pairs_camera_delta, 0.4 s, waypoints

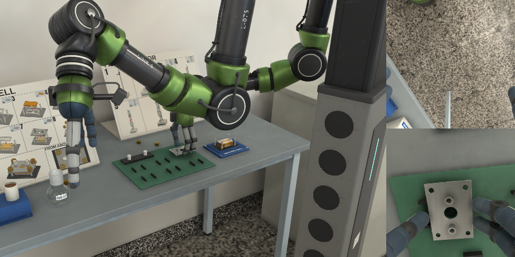R -38 60 1473, -2 91 41, 56 36 -75, 48, tips 0 -33 145, 12 32 147, -12 32 147. L -200 52 764, -2 92 40, 9 40 -91, 126, tips 0 75 145, 12 -74 147, -12 -74 147. Base. Camera 681, 2 -92 -40

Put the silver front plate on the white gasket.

R: position x=+0 y=+1 z=+0 grip=-8 thumb thumb_x=+0 thumb_y=+2 thumb_z=+0 index index_x=+0 index_y=-2 index_z=+0 middle middle_x=+0 middle_y=-2 middle_z=+0 | L: position x=+0 y=+0 z=+0 | base forward=+0 left=+0 turn_left=+0.0
